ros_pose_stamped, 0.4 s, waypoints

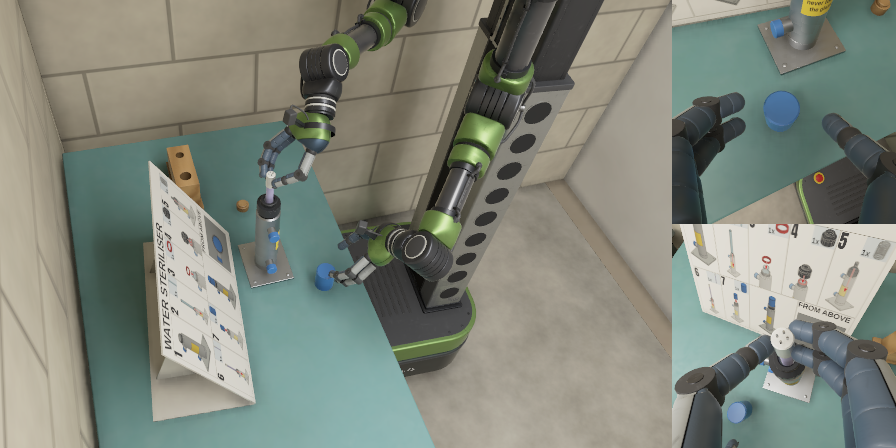R 480 189 287, 67 31 -67, 43 -91 0, 11, tips 0 -16 145, 12 12 146, -12 13 146. L 342 280 98, 63 -27 -73, -39 -92 1, 64, tips 0 41 145, 12 -40 146, -12 -40 147. Camera 675 982 1174, -25 -58 -78, -96 25 12
right_pose: {position: {x: 0.4804, y: 0.1888, z: 0.2872}, orientation: {x: -0.891, y: -0.200, z: -0.398, w: 0.087}}
right_gripper: {position: 0.0111}
right_thumb: {thumb_x: 0.0000, thumb_y: -0.0157, thumb_z: 0.1447}
right_index: {index_x: 0.0115, index_y: 0.0123, index_z: 0.1462}
right_middle: {middle_x: -0.0115, middle_y: 0.0127, middle_z: 0.1464}
left_pose: {position: {x: 0.3420, y: 0.2798, z: 0.0976}, orientation: {x: 0.912, y: -0.185, z: 0.358, w: 0.076}}
left_gripper: {position: 0.0636}
left_thumb: {thumb_x: 0.0000, thumb_y: 0.0408, thumb_z: 0.1450}
left_index: {index_x: 0.0115, index_y: -0.0399, index_z: 0.1464}
left_middle: {middle_x: -0.0115, middle_y: -0.0399, middle_z: 0.1467}

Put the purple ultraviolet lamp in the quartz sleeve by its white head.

right_pose: {position: {x: 0.4800, y: 0.1879, z: 0.2485}, orientation: {x: -0.891, y: -0.200, z: -0.398, w: 0.087}}
right_gripper: {position: 0.0000}
right_thumb: {thumb_x: 0.0000, thumb_y: -0.0072, thumb_z: 0.1415}
right_index: {index_x: 0.0115, index_y: 0.0047, index_z: 0.1434}
right_middle: {middle_x: -0.0115, middle_y: 0.0051, middle_z: 0.1437}
left_pose: {position: {x: 0.3419, y: 0.2800, z: 0.0977}, orientation: {x: 0.912, y: -0.185, z: 0.359, w: 0.076}}
left_gripper: {position: 0.0638}
left_thumb: {thumb_x: 0.0000, thumb_y: 0.0402, thumb_z: 0.1450}
left_index: {index_x: 0.0115, index_y: -0.0402, index_z: 0.1464}
left_middle: {middle_x: -0.0115, middle_y: -0.0395, middle_z: 0.1467}
